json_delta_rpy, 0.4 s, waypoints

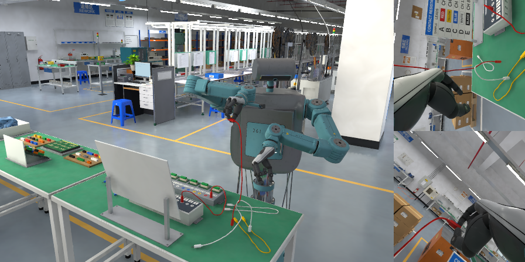R 571 -100 520, 65 -17 -74, 71 -19 68, 0, tips 18 36 106, 19 57 108, 6 45 63. L 510 59 260, 41 40 -82, -70 71 0, 14, tips 15 -26 125, 15 -68 126, 6 -44 74. Base. Camera 1744 173 832, -91 -31 -28, -33 95 1

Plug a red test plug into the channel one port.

{"right": {"position": {"x": 0.0, "y": -0.7, "z": 47.6}, "rotation": {"roll": -3.3, "pitch": -11.6, "yaw": 0.3}, "thumb": {"thumb_x": 3.0, "thumb_y": 17.2, "thumb_z": -11.3}, "index": {"index_x": 3.2, "index_y": -16.7, "index_z": -11.5}, "middle": {"middle_x": 0.0, "middle_y": -0.1, "middle_z": 0.0}}, "left": {"position": {"x": -4.0, "y": -68.1, "z": -22.6}, "rotation": {"roll": 0.0, "pitch": 0.0, "yaw": 0.1}, "thumb": {"thumb_x": 0.2, "thumb_y": -0.1, "thumb_z": 0.0}, "index": {"index_x": -0.2, "index_y": -0.1, "index_z": 0.0}, "middle": {"middle_x": -0.1, "middle_y": -0.3, "middle_z": -0.3}}}
